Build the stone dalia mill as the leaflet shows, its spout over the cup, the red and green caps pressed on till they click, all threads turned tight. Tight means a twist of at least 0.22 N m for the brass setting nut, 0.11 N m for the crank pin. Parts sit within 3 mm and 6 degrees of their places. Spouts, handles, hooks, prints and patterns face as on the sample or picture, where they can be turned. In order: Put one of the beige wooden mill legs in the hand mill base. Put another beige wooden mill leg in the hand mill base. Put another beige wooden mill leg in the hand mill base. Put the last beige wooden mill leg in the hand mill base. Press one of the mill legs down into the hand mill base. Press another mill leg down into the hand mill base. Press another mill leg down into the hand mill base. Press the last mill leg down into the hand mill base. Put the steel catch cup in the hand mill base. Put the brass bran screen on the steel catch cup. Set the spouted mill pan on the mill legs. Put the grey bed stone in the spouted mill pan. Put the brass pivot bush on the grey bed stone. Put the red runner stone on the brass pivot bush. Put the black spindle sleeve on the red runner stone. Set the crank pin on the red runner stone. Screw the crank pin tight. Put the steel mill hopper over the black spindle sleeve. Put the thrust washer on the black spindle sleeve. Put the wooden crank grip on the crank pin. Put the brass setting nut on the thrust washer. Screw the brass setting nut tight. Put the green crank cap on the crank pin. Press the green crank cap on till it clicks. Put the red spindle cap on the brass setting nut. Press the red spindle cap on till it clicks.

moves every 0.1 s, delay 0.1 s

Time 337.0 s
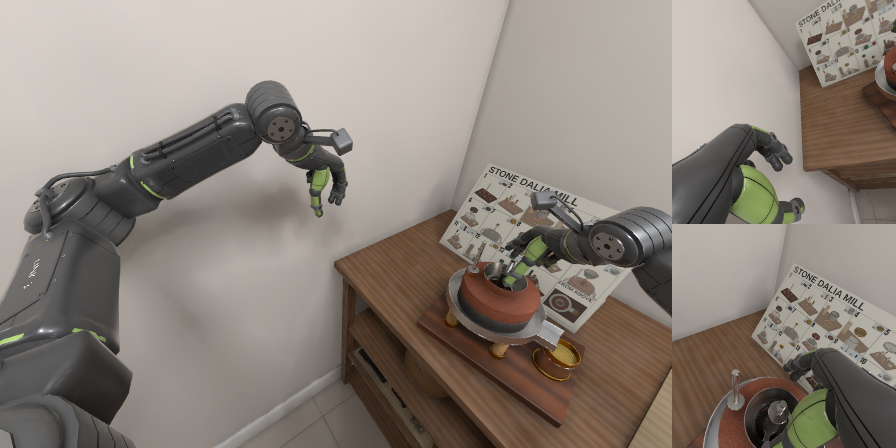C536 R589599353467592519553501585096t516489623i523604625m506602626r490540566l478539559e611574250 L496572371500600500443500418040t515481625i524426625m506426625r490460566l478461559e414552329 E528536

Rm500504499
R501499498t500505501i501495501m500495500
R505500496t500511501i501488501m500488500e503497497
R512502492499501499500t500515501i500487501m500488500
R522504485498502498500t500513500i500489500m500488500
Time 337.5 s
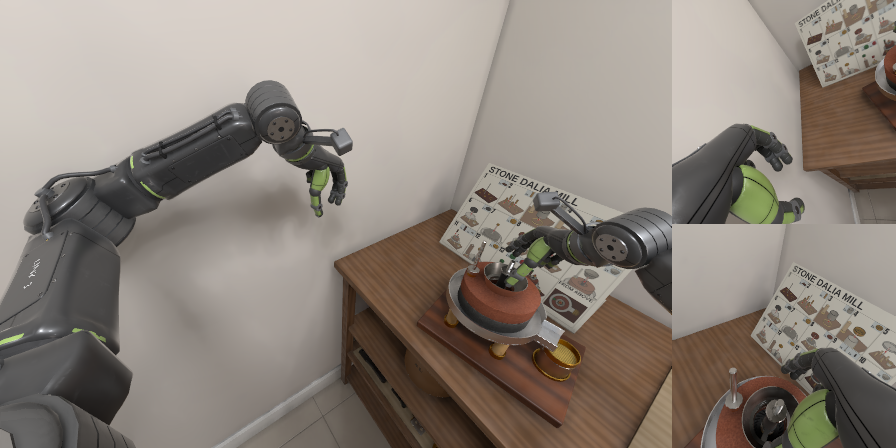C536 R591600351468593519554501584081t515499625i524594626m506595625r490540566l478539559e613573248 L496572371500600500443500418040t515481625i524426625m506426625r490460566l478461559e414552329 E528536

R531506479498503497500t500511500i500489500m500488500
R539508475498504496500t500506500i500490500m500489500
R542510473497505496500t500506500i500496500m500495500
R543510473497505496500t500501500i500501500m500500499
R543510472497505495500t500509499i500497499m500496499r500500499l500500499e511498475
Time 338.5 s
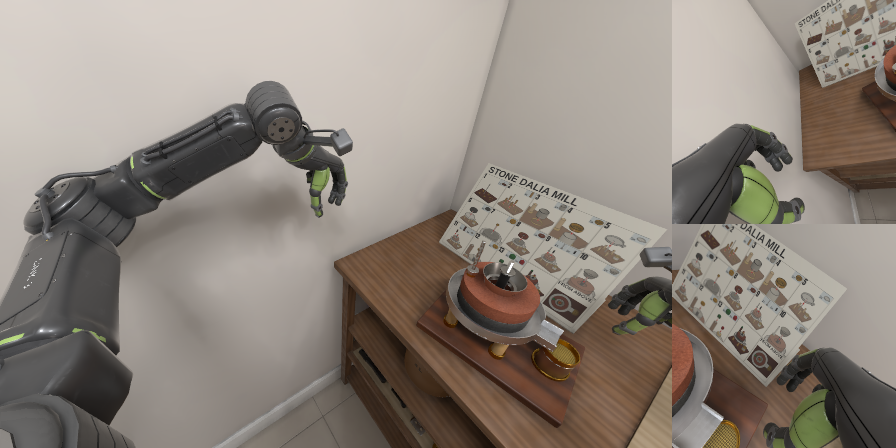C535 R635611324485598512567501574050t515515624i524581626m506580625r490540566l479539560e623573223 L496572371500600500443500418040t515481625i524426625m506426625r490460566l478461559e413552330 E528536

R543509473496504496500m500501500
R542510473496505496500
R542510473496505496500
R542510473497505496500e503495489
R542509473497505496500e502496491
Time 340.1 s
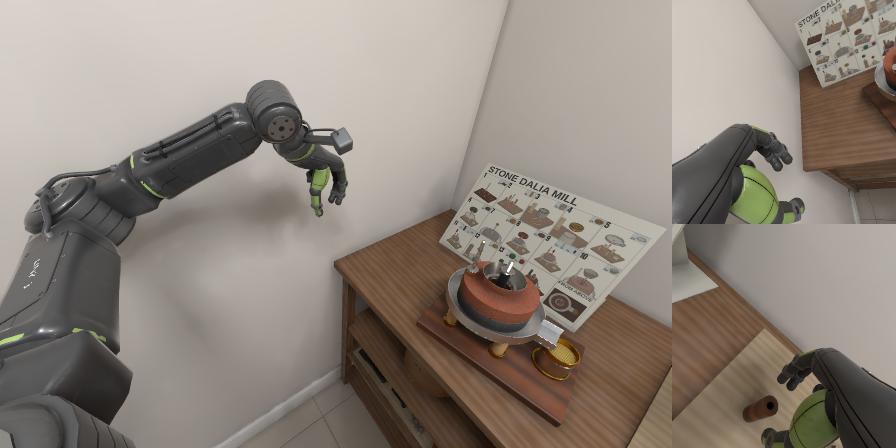C535 R678630297499600500578500562053t515513624i524581626m506581625r490540566l478539560e624575213 L496572371500600500443500418040t515481625i524426625m506426625r490460566l478461559e413552330 E528536

R498498500
hold
R498498500
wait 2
R499507501t500506500i500494500m500494500
R499515502t500513500i500488500m500488500
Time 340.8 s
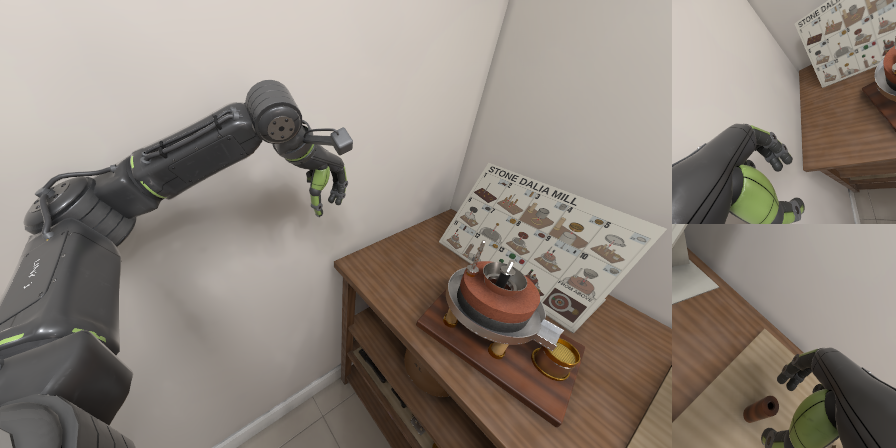C535 R678630297499600500578500562053t515513624i524581626m506581625r490540566l478539560e624575214 L496572371500600500443500418040t515481625i524426625m506426625r490460566l478461559e413552330 E528536

R499519501i500488500m500488500
R499517500t500510500i500487500m500488500
R499511499t500508500i500494500m500494500
R499504499t500502501i500495500m500495500
Rt500503500
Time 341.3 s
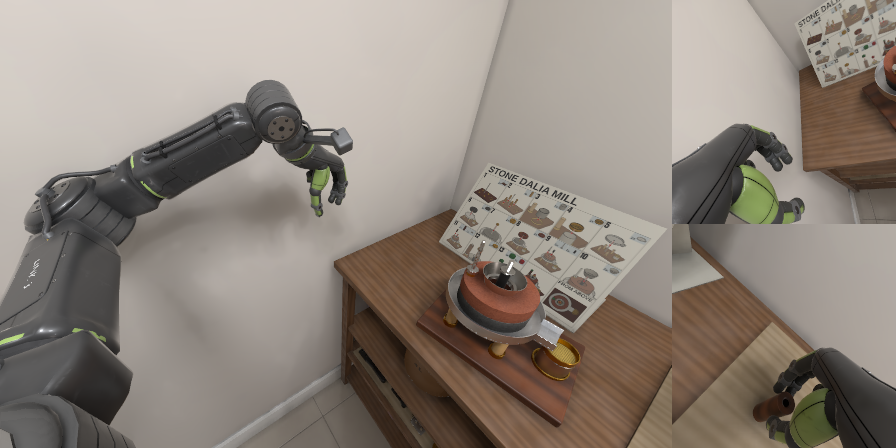C535 R678638298499600500578500562022t515528624i524565626m506565626r490540566l478539560e623578216 L496572371500600500443500418040t515481625i524426625m506426625r490460566l478461559e413552330 E528536

Rt500504499i499496499m500497499l501500499
Rt501515495i499492497m500493496r500500497l501500497
Rm500493497
Rt501512497i499492498m500493498r500500497
Rr500500497l501500497
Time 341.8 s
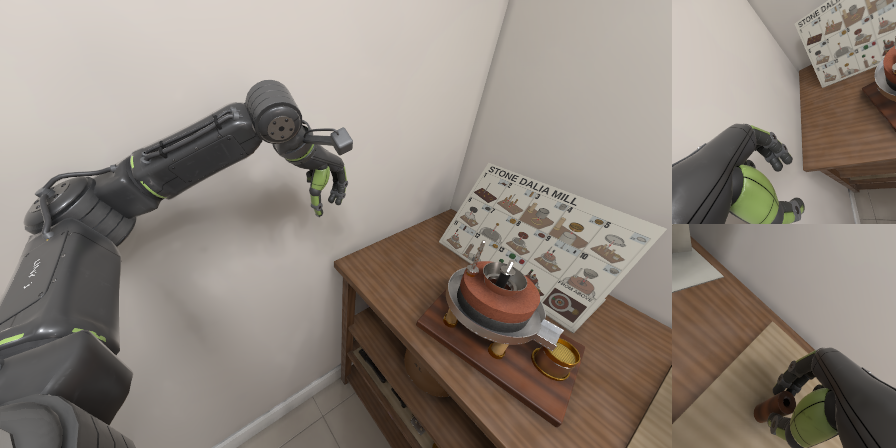C535 R678639298499600500578500562018t515530624i524563625m506563625r490540564l479539557e623578216 L496572371500600500443500418040t515481625i524426625m506426625r490460566l478461559e413552330 E528536

R499497499r500500497
R499492499t501511497i499494498m500495498r500500497
R498485499t501508498i499496499m500497499r500500497l500500498
R494474503t501506498m500498499l500500498
R487466507t501504499i500497499r499501498l500501499
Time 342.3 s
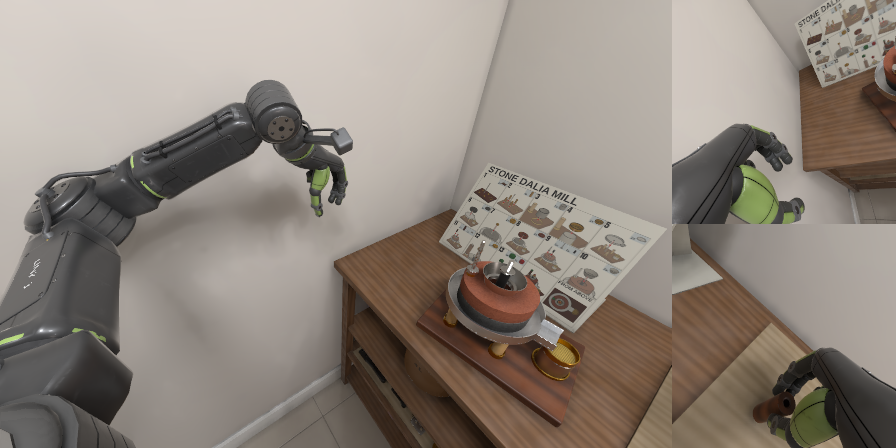C535 R677635298499600500578501562018t515529624i524562625m507562625r491540560l479539554e623576215 L496572371500600500443500418040t515481625i524426625m506426625r490460566l478461559e413552330 E528536

R474467515501499500500t500503499i500497499m500499499e502489501
R464472520t500505499r499502500e501491505
R460474523500498500500t500507498m500498499l500501500e500493511
R459474524t501510498i499495499m499496499r500501499
R459474524500498500500t501511498m499495499r500501498l500501499
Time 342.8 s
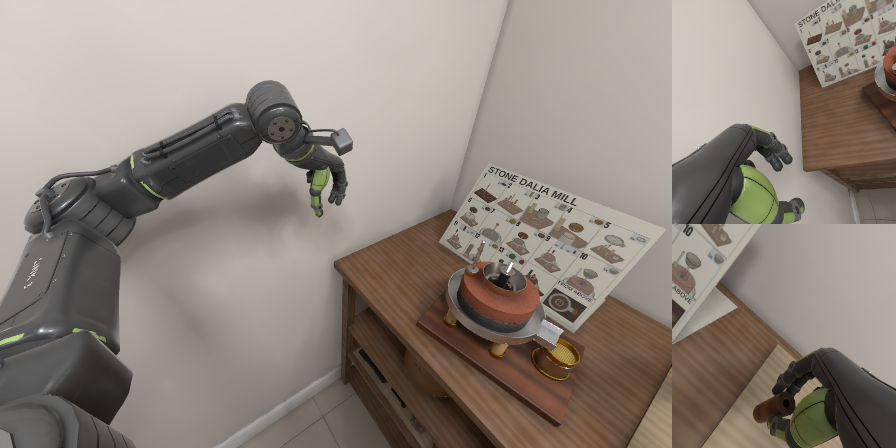C535 R663621307500600501577500563019t515528624i524562625m507563625r490541559l479540553e624572216 L496572371500600500443500418040t515481625i524426625m506426625r490460566l478461559e413552330 E528536

R459475524500498500500t502512497i499494498l500501498
R459474523500498500500t501510497m500495498r500501498
R459474523500498500500t501507498i499495498m500497498
R460475523500498500500t500505499i499496499m500498499e494490527
R460475523500498501500t501505499i499497499r500500501l501500501
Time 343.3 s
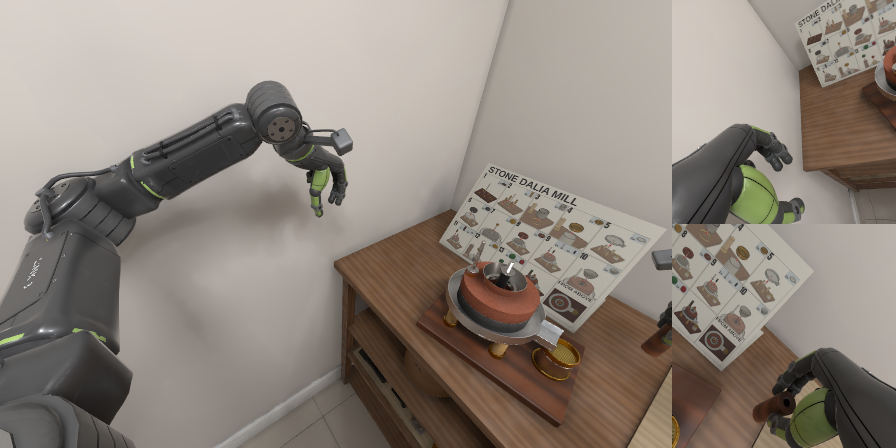C535 R640606321500600501575499566018t515529624i524562625m506562625r490543556l478542551e622569229 L496572371500600500443500418040t515481625i524426625m506426625r490460566l478461559e413552330 E528536

R460475523500498501500t501508498i499496499m500497499
R459475523500498500500
R460475522500498500500r500501499l500500499
R460475522500498500500
R460474522500498500500
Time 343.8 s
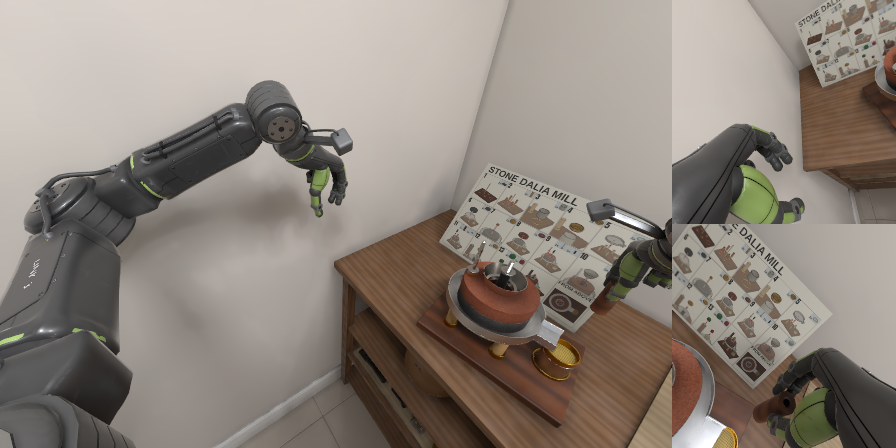C535 R621595333499600501573500569018t515529624i524563625m506562625r490543557l479542552e618565242 L496572371500600500443500418040t515481625i524426625m506426625r490460566l478461559e413552329 E528536

R460474522500498500500
R460475523500498500500e477483532
R460475523500498500500e476481531
R460475522500498500500e472481530
R460475522500498501500
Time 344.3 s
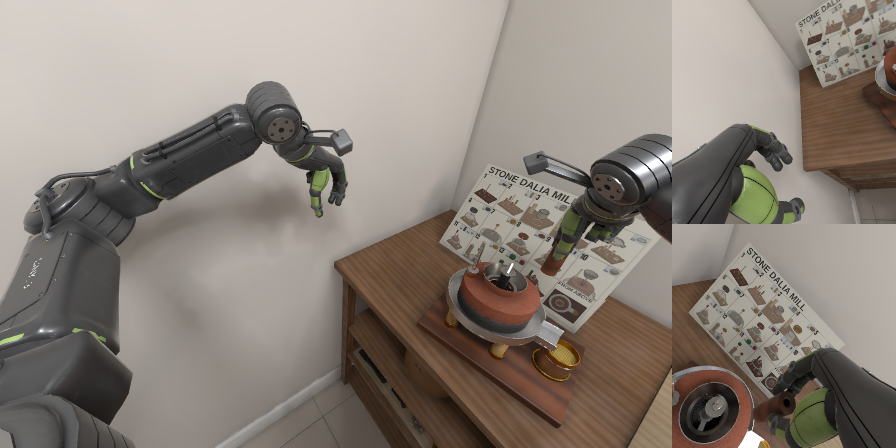C536 R597580348500600500570500572018t515529624i524563625m506562625r490543556l478542551e604555262 L496573371500600500443500418040t515481625i524426625m506426625r490460566l478461559e413553329 E528536

R461474522501498500500
R462476521501498500500
R467487517500498500500
R474499514
R486508507501499500500
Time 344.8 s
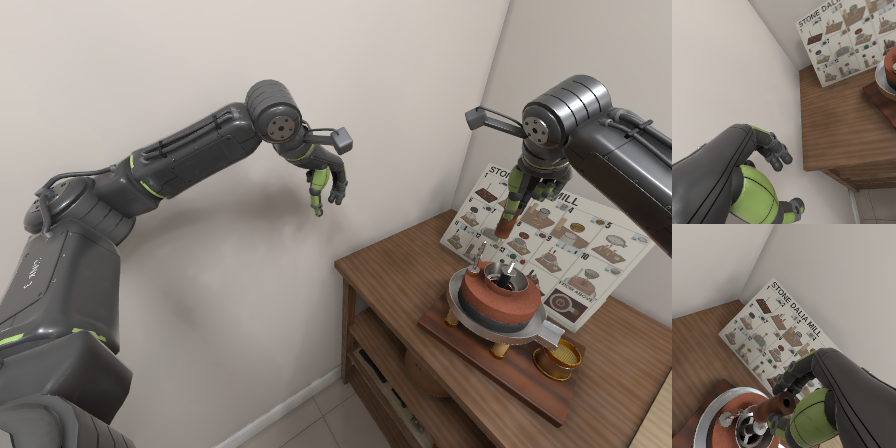C536 R578570359499600500567501574018t515529624i524563625m506562625r490543556l478542551e588548274 L496572371500600500443500418040t515481625i524426625m506426625r490460566l478461559e414552329 E528536

R496511501
R501507498
hold
hold
hold
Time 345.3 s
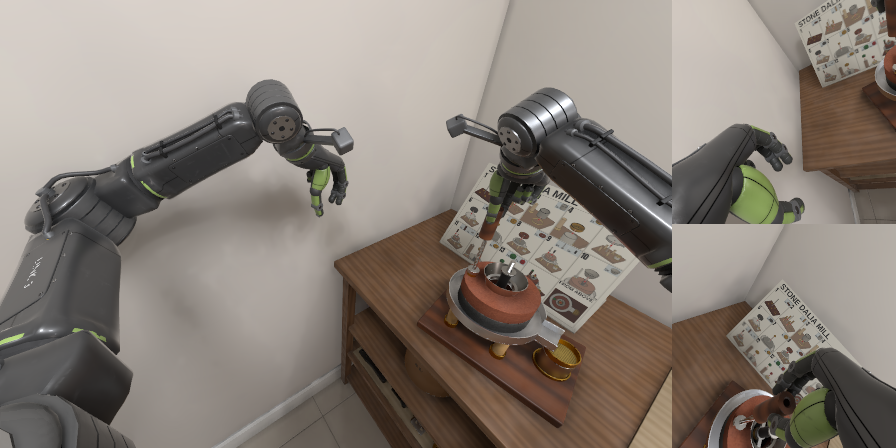C536 R576574361499600501567500574018t515529624i524563625m506562625r490543556l478542551e588550274 L496572371500600500443500418040t515481625i524426625m506426625r490460566l478461559e414552329 E528536

hold
hold
R502499498
R503499497
Rt500507498i499495499
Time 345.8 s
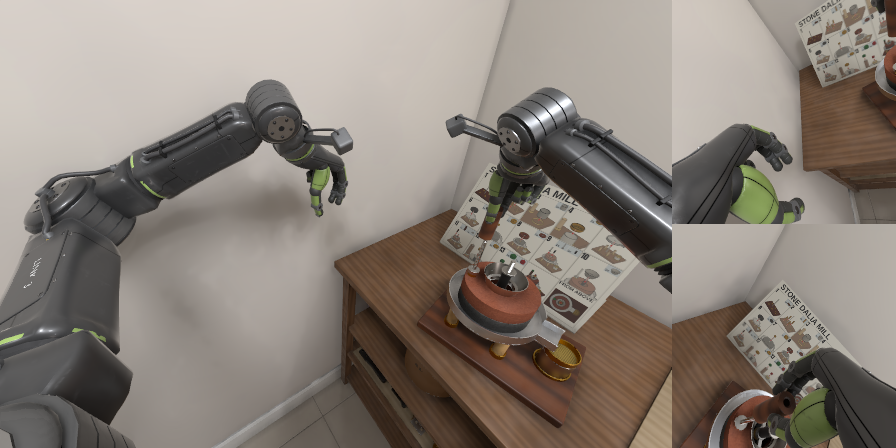C536 R576574361499600501567500574018t515529624i524563625m506562625r490543556l478542551e588550274 L496572371500600500443500418040t515481625i524426625m506426625r490460566l478461559e414552329 E528536

hold
R500499498
hold
R501500498
R501503497502500500500
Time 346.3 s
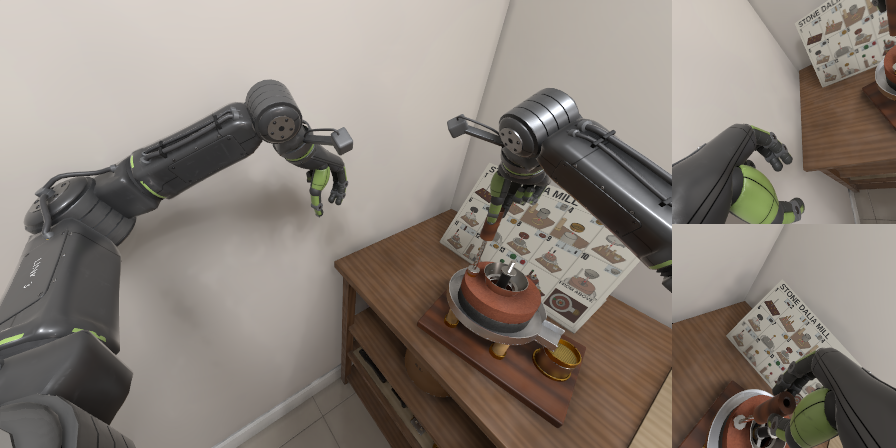C536 R576574361499600501567500574018t515529624i524562625m506562625r490543556l478542551e588550274 L496572371500600500443500418040t515481625i524426625m506426625r490460566l478461559e414552329 E528536

R501505496
R501506497502500500500
R501505498
R500504498
R500502498
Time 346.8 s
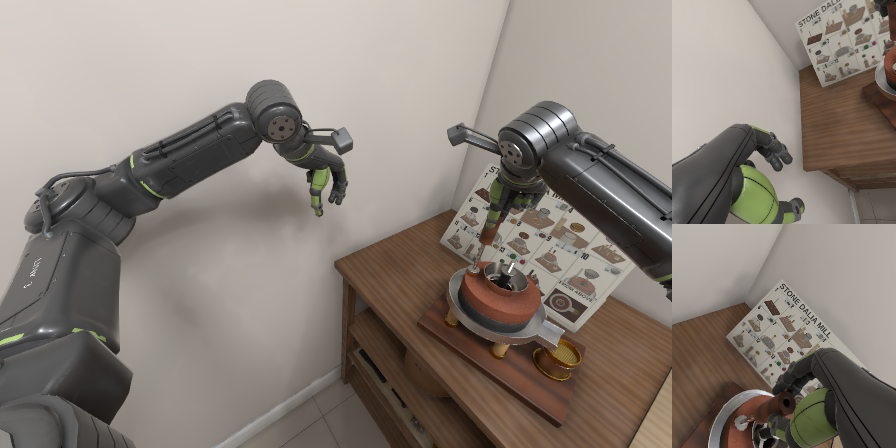C536 R576577360499600503567498574018t515529624i524562625m506562625r490543556l478542551e590553273 L496572371500600500443500418040t515481625i524426625m506426625r490460566l478461559e414552329 E528536

R500501498
hold
hold
R501503498e500500500
R501509498e501502500
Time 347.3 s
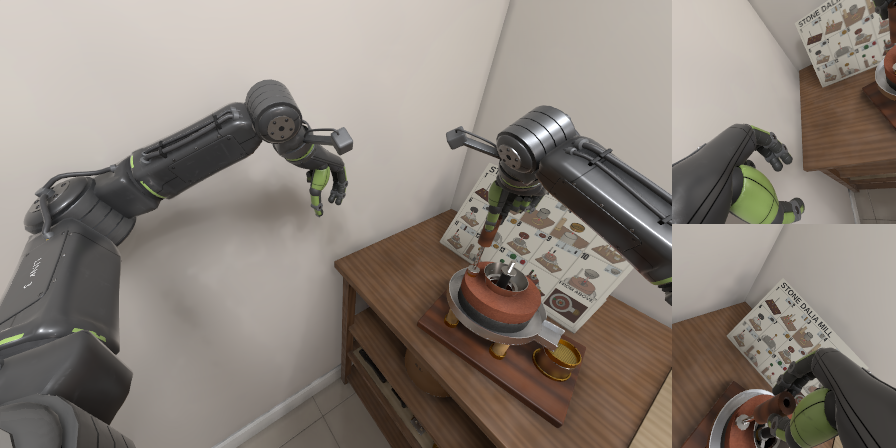C536 R576578360499600503567498574018t515529624i524562625m506562625r490543556l478542551e591553273 L496572371500600500443500418040t515481625i524426625m506426625r490460566l478461559e414552329 E528536

R501516498
R500521499500500500500
R500523499
R501523498
R501521498
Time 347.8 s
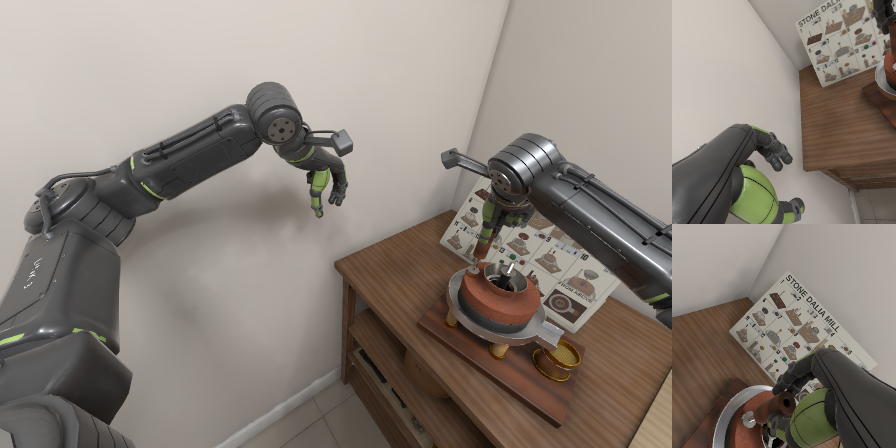C536 R576588361499600503567498574018t515529624i524562625m506562625r490543556l478542551e592558272 L496573371500600500443500418040t515481625i524426625m506426625r490460566l478461559e414552329 E528536

R500519498
R500513498
R501508498
R501503499
hold
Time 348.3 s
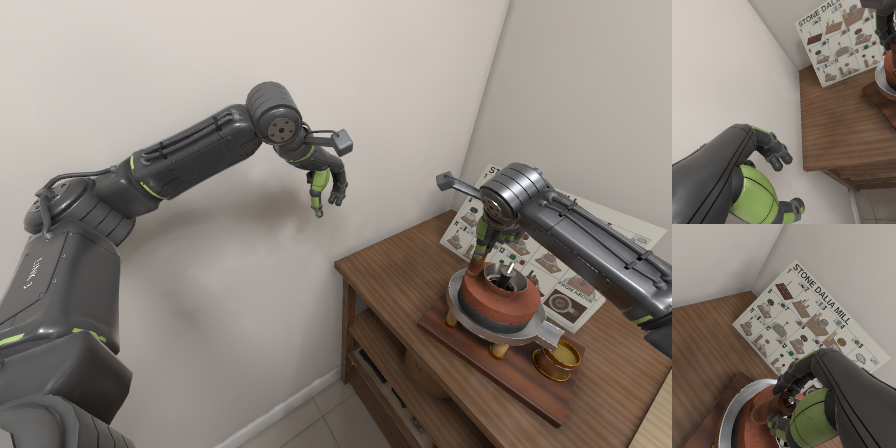C536 R576597360499600503567498574018t515529624i524562625m506562625r490543556l478542551e592564271 L496573371500600500443500418040t515481625i524426625m506426625r490460566l478461559e414552329 E528536

hold
Rt500508498i499494498
Rt501512497i499493497m500495498
R502500501t502523493i498487495m500490496r500499501l500500501
R504500503t504534486i497482493m500485493
R506499504
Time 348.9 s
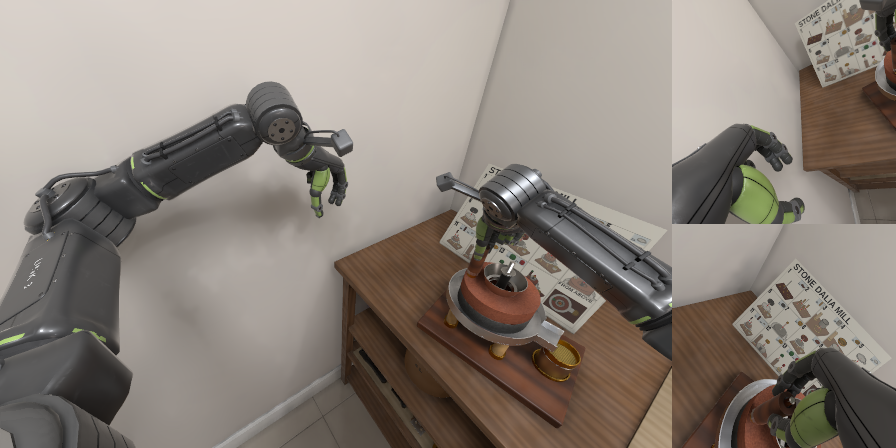C535 R576597361499600503567498574017t514529624i524561625m506561624r490543556l478542551e592564272 L496573371500600500443500418040t515481625i524426625m506426625r490460566l478461559e414552329 E528536

R507499506t505535485r499501499
R508499506t504533486i497485494m499487494l500500499
R508499506t504531488i497487495m499489495
Rt504528490i497489496m499490496r500500499
R505500501t503525492i497490497m500492497
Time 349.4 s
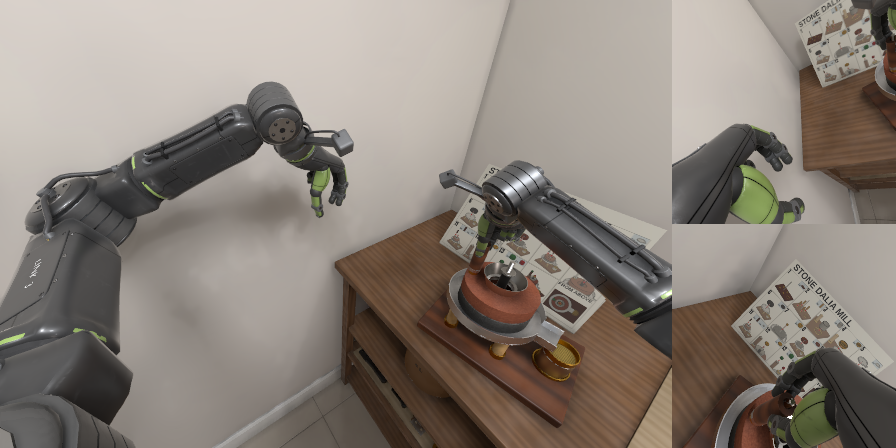C535 R579597364499600503567499575016t514529624i524559624m506560624r489543556l478542551e591563273 L496573371500600500443500418040t515481625i524426625m506426625r490460566l478461559e414552330 E528536

Rt503523493i498491497m500493498
Rt502521494i499492497m500495498
Rt502518495i499493498m500497499
R504500501t502516496i499494498
R505500501i499495498
R505500501t502519495i499494498
Rt502520494
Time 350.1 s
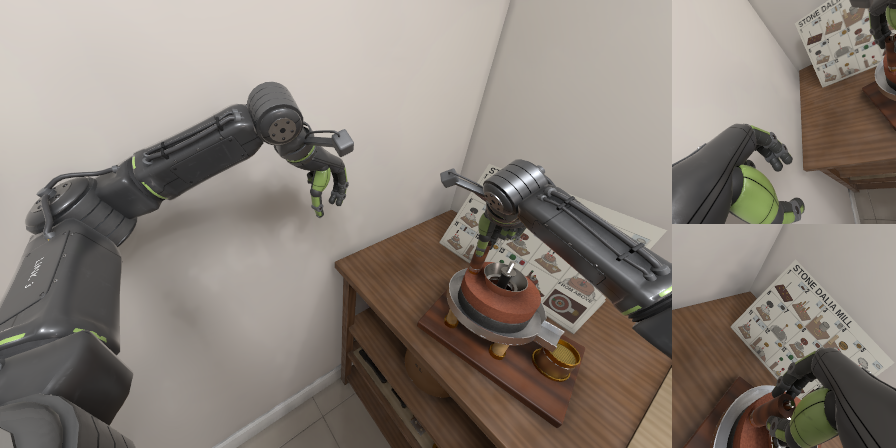C535 R579597365499600503567499575017t515526625i524559625m506559625r490543556l478542551e591563273 L496573371500600500443500418040t515481625i524426625m506426625r490460566l478461559e415552330 E528536

Rt502521494
hold
Rm500497499
R505500501
R506500502
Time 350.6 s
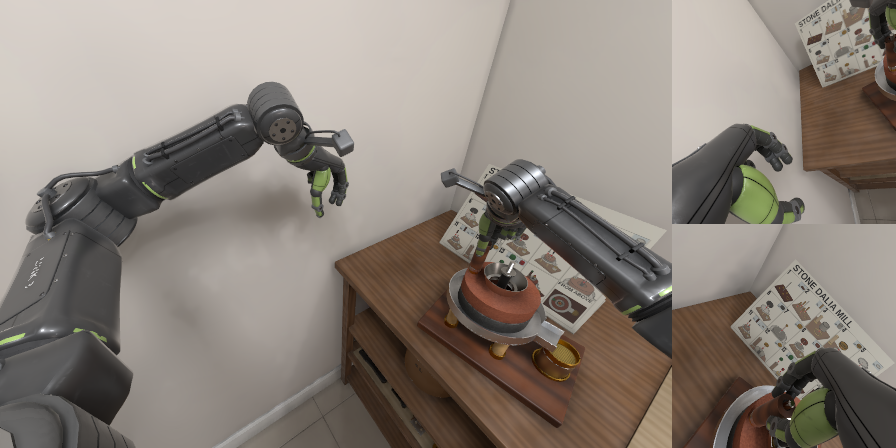C535 R579597365499600503567499575017t515527625i524559625m506559625r490543556l478542551e591563273 L496573371500600500443500418040t515481625i524426625m506426625r490460566l478461559e415552330 E528536

hold
hold
hold
R503499500t500511497i499497499m500499499
Rt500499500i500499500m500499500
R503498500t500498500i500502500m500502500
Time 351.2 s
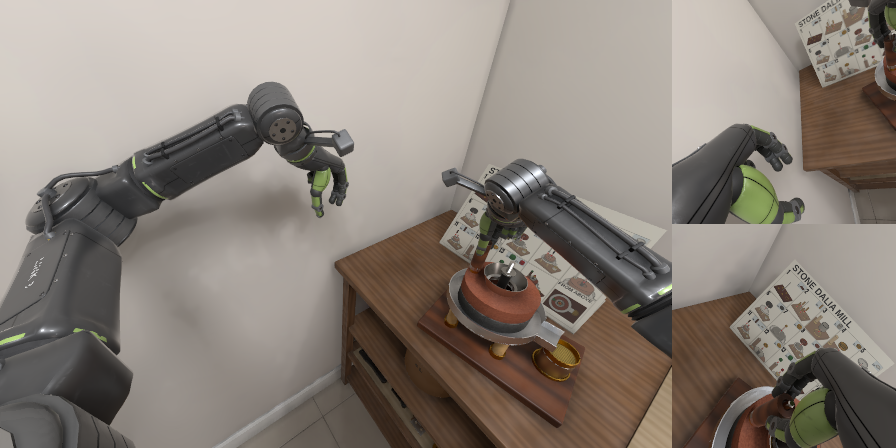C535 R580597365499600503567499574018t516526625i524559625m506559624r490543556l478542551e590563274 L496573371500600500443500418040t515481625i524426625m506426625r490460566l478461559e415552330 E528536

R503496500t500497500i500505500m500505500
R502491499t500493499i500513500m500514500r500499502l500500501
R502485497t500481499i500522501m500524501r501497503l501497503
R506478490500502500500t500480499i500521501r500499505l501499504
R512477482500505500500t499490499r500499503l501498504e512488493
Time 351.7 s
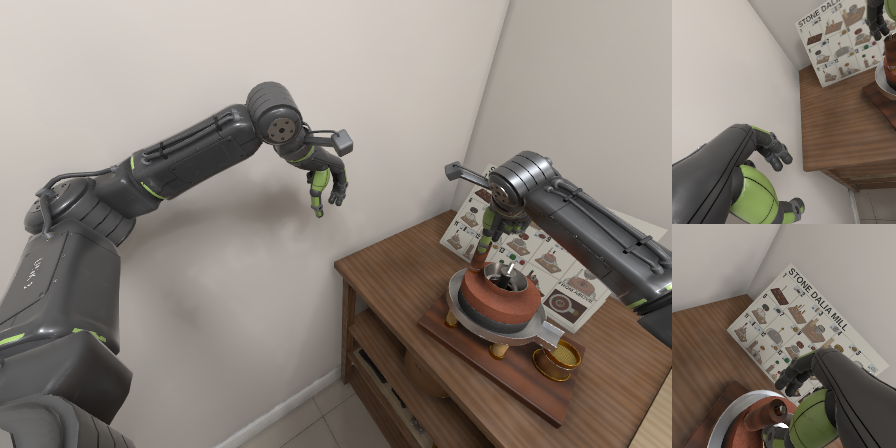C536 R581593364499600503567498574050t516511625i524576626m506577625r490541558l478540553e590561273 L496573371500600500443500418040t515481625i524426625m506426625r490460566l478461559e414552329 E528536

R522489472500509500500t499501500m501505500r500500502l501500505e522494485
R531505463500512500500r500501504
R535513460500513500500r500501504l500500503
R535514459500513500500l500500502
R534514460499513501500r500500502
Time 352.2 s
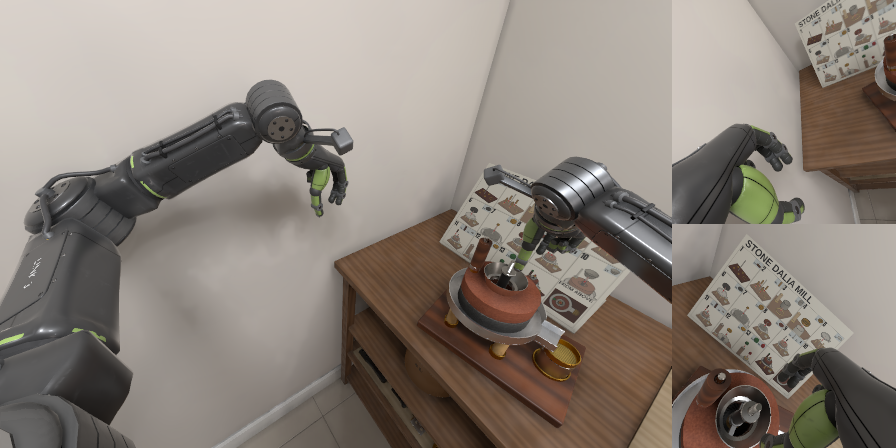C536 R595592348501600504580497560062t515508624i524585626m507585625r490542564l479539559e603561263 L496572371500600500443500418040t515481625i524426625m506426625r490460566l478461559e414552329 E528536

R533514460499513501500r500499501
R533514459499513500500
R534513459499513500500r500499501e520507469
R534513460499513500500e518505469
R534514460500513500500e516504469
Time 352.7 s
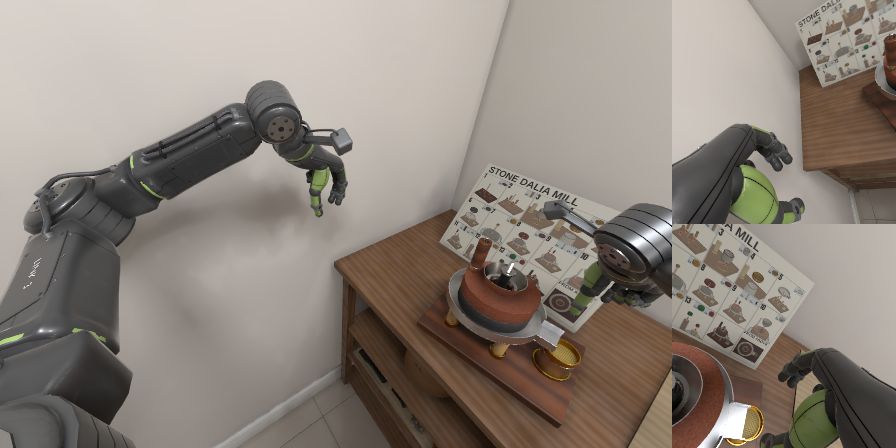C535 R614601324501600502593499536062t515508624i524585626m507585625r490541566l478539560e617568243 L496572371500600500443500418040t515481625i524426625m506426625r490460566l478461559e413552329 E528536

R534514460500513500500
R534513460499513500500
R534513460499513500500
R533513460500513500500
R533513460500513501500
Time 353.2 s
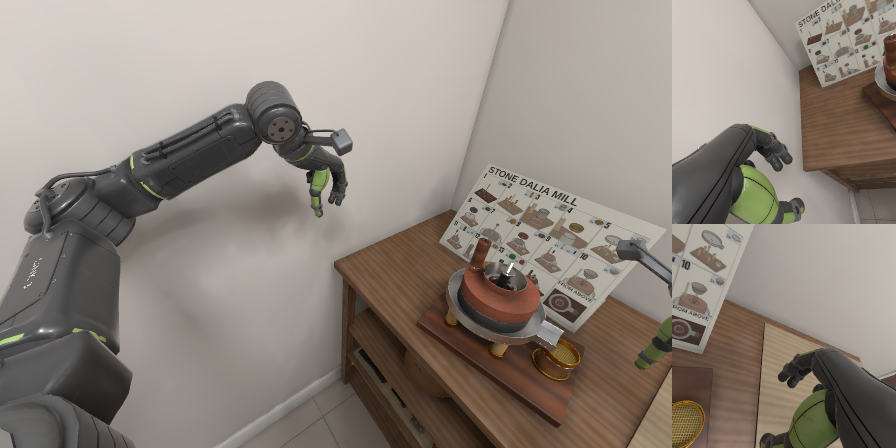C535 R630608305501600502599499515062t515508624i524585626m507585625r490540566l478539560e622571228 L496573371500600500443500418040t515481625i524426625m506426625r490460566l478461559e413552330 E528536

R533513460500513501500
R533514460499513500500
R533514460499514500500e504495470
R533513461500513500500e503494472
R533512461500513500500
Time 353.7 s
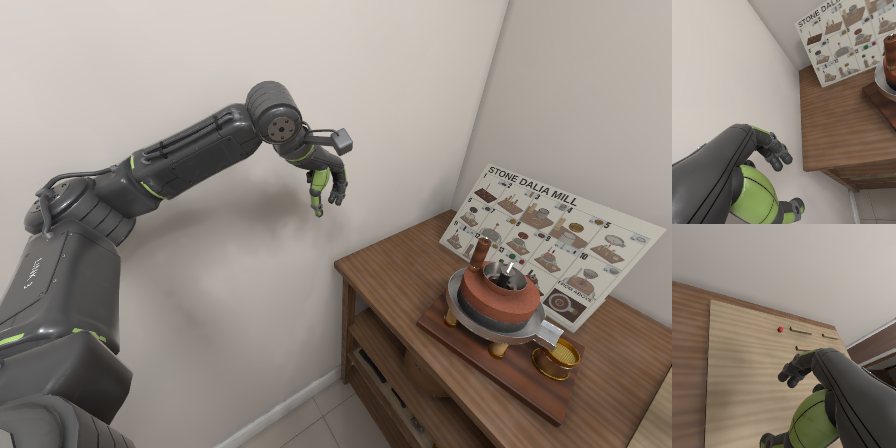C535 R648616283500600501600500490062t515508624i524585626m507585625r490540566l478539560e625571210 L496572371500600500443500418040t515481625i524426625m506426625r490460566l478461559e413552330 E528536

R533513459500513500500
R533513460500513500500
R533513461500513500500
R533513460500513500500
R532513460500513500500
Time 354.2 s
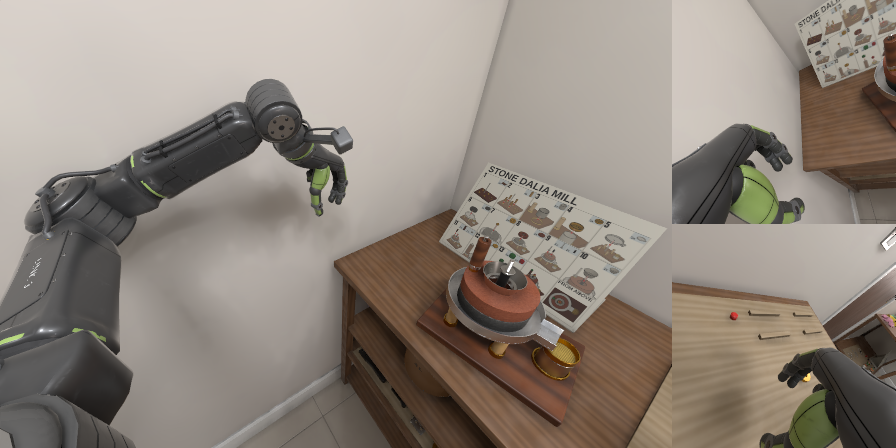C535 R666623262500600501594500466062t515508624i524585626m507585625r490540566l478539560e624569196 L496572371500600500443500418040t515481625i524426625m506426625r490460566l478461559e414552330 E528536

R533513460500514500500
R533513460499513500500
R532513461499513500500
R532512461500513499500
R530513462500513499500e499500499
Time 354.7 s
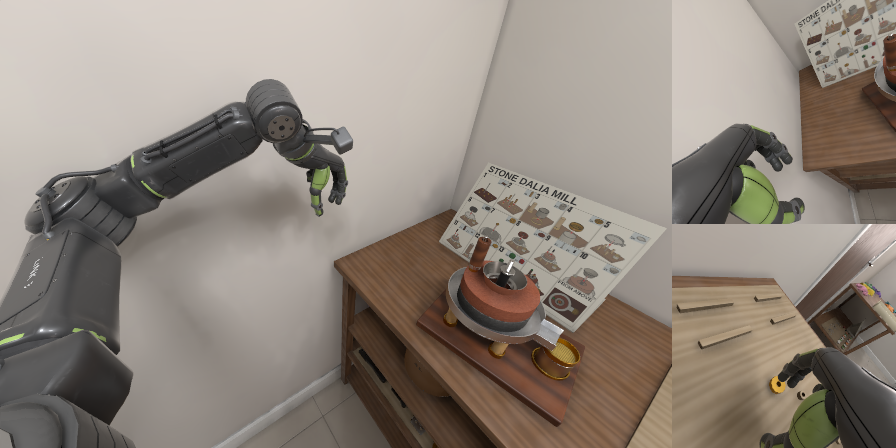C535 R686632238500600501581501442062t515508624i524585626m507585625r490540566l478539560e623568189 L496572371500600500443500418040t515481625i524426625m506426625r490460566l478461559e413552330 E528536

R524517469500510500500e500502504
R517521479500507500500
R508520490
R502515496
R498507499
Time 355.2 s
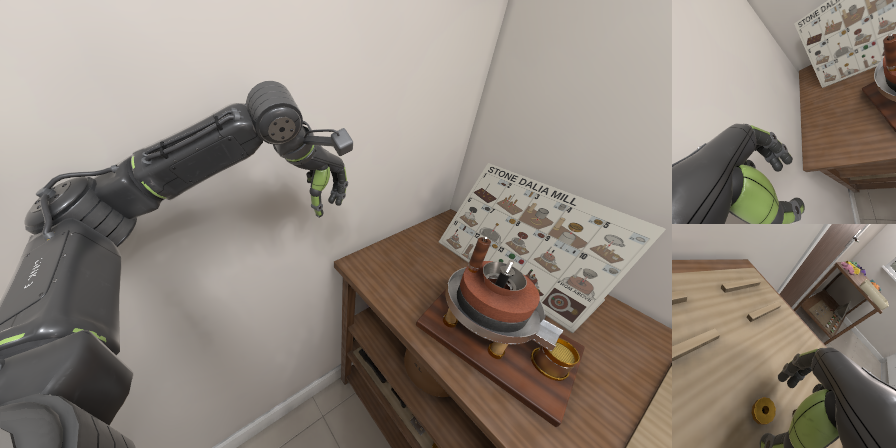C535 R694642229499600501575501433062t515508624i524585626m507585625r490540566l478539560e623571192 L496572371500600500443500418040t515481625i524426625m506426625r490460566l478461559e413552330 E528536

hold
R499498500
hold
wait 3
R498498500
R497498501
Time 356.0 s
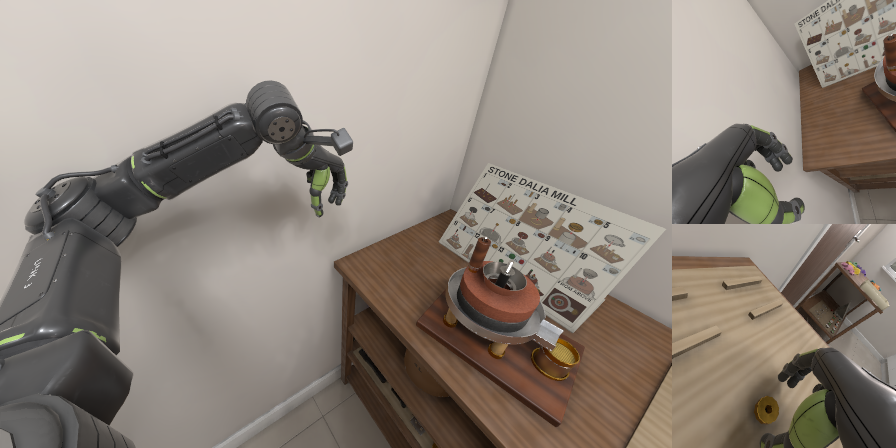C535 R694643229500600501575501433062t515508624i524585626m507585625r490540566l478539560e623572192 L496572371500600500443500418040t515481625i524426625m506426625r490460566l478461559e413552330 E528536

hold
R498498500
hold
hold
R499504500t500508500i500493500m500492500
R500510501500501500500t500512500i500490500m500488500
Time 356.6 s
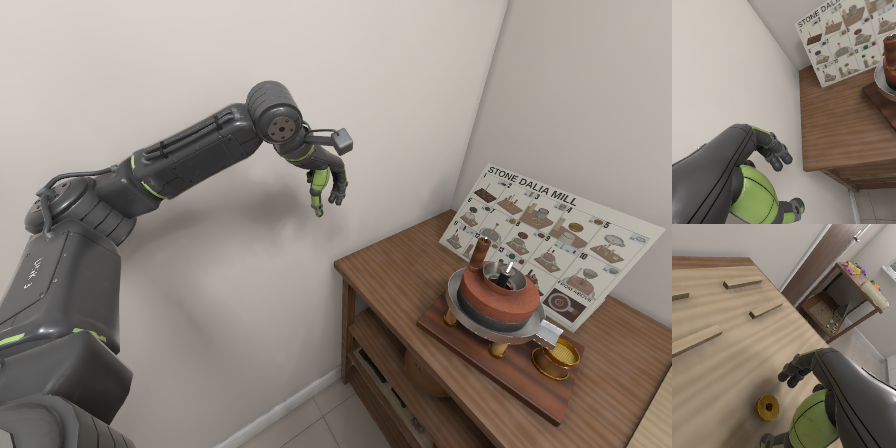C535 R693643229500600501575501433062t515508624i524585626m507585625r490540566l478539560e623572192 L496572371500600500443500418040t515481625i524426625m506426625r490460566l478461559e413552330 E528536

R500513502t500512500i500489500m500488500
R499512501t500511500i500487500m500488500
R499508499t500509500i500494500m500495500
R499503499t500503500i500494500m500495500
Rt500503500
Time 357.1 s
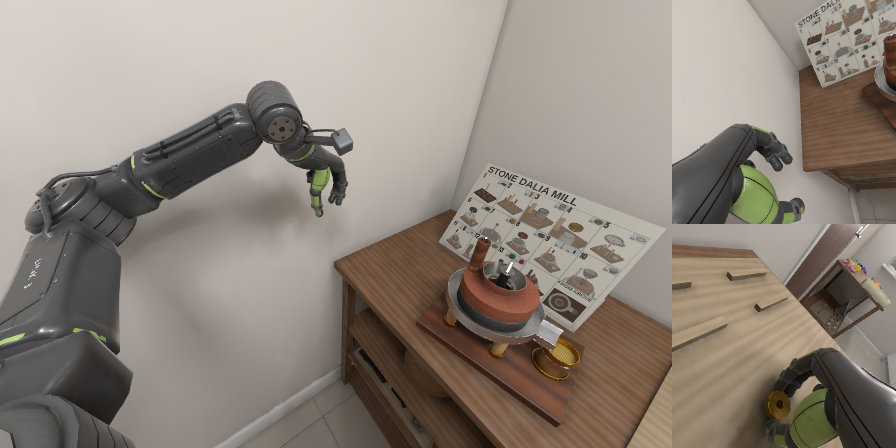C535 R694649229500600501574501433031t515523625i524569626m507569626r490540566l478539560e623575194 L496572371500600500443500418040t515481625i524426625m506426625r490460566l478461559e413552330 E528536

Rt501508498i499493498m500494498r500500499l500500499
Rt502517495i499490497m499492497r500500497l501500497
Rt501512497i499494498m499495498
Rt501513497i499493499m500494498r500500497
Rt500511498r500500497l501500498
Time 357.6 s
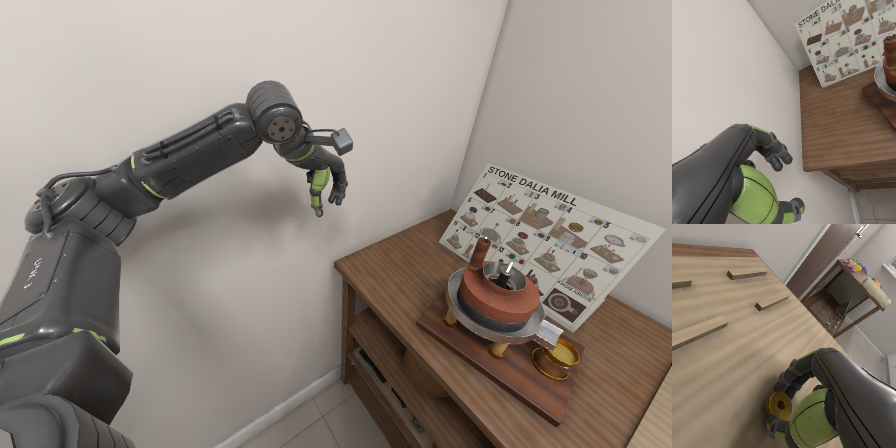C535 R694650230500600501574501433025t515526624i524566625m506567625r490540563l479539557e623575195 L496572371500600500443500418040t515481625i524426625m506426625r490460566l478461559e413552330 E528536

R498497500t500510498i499494499l501500498
R498491500t500509498m500495499r500500497l500500498
R498484500t500507498i500496499m500496499r500500497l500500498
R495475504500497499500t500505499i500497499m500497499l500500498
R489470511500493500500t500504499i500498499m500498499r500501499l500501499
